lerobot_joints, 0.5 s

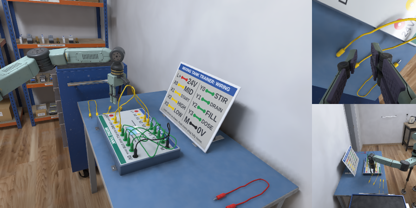R joints -32 105 89 76 78 98 41, 813 -55 105, -2 7 -100, -100 -8 2, 25. Torso joints 581. Base. Camera 235 -882 560, 67 61 -43, 70 -72 6
{"j1.pos": -32.3, "j2.pos": 104.8, "j3.pos": 88.9, "j4.pos": 76.1, "j5.pos": 77.7, "j6.pos": 98.1, "j7.pos": 41.3, "grip.pos": 21, "t1.pos": 581.5, "forward.pos": 0.0, "left.pos": 0.0, "turn_left.pos": 0.0}

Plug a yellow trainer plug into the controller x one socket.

{"j1.pos": -26.9, "j2.pos": 102.0, "j3.pos": 91.5, "j4.pos": 61.3, "j5.pos": 83.2, "j6.pos": 98.7, "j7.pos": 83.4, "grip.pos": 21, "t1.pos": 581.4, "forward.pos": 0.1, "left.pos": 0.0, "turn_left.pos": 0.0}
